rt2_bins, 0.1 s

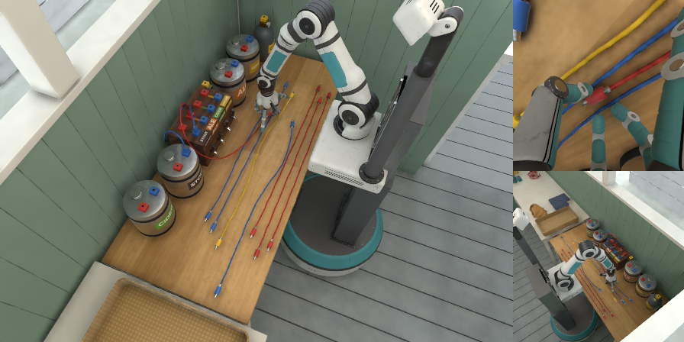R 456 -126 35, -2 -11 -99, 99 -16 0, 36, tips 0 -26 147, 112 -36 130, 15 21 147, -15 21 147, -112 -37 130. Base. Camera 65 958 1395, 20 -47 -86, -92 -38 0

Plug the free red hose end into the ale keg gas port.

0 131 127 126 128 128 128 209 128 131 126 127 128 128 128 126 127 128 128 127 128 128 128 128 128 128
